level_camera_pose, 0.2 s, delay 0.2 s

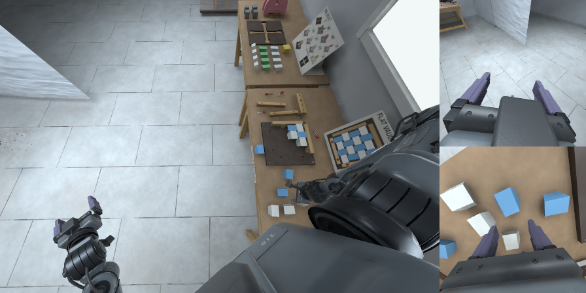R 410 838 51, 4 100 3, 24 -4 97, 63. L -508 569 -25, -71 44 55, 66 17 73, 94. Base. Head -36 69. Camera 925, 0 93 36, 100 0 0
R602709263504600503524496597063 L373642244429544555566517573094 B500500500 E500500

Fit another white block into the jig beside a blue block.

R598712243501600500499500600063
